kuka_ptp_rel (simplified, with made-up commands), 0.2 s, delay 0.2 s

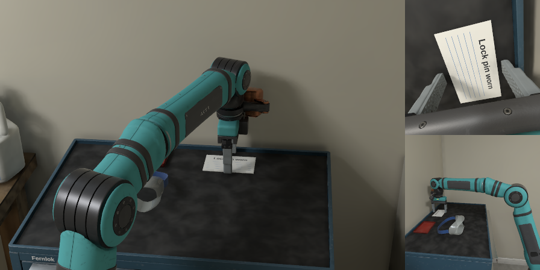R joints -71 18 74 0 87 71, 310 744 20, 0 0 -100, 0 100 0, 87. Camera 474 -690 905, -14 86 -49, 99 14 -3

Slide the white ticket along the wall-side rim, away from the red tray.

PTP_REL {A1 -0.02, A2 0.01, A3 0.14, A4 0.00, A5 -0.15, A6 0.02}
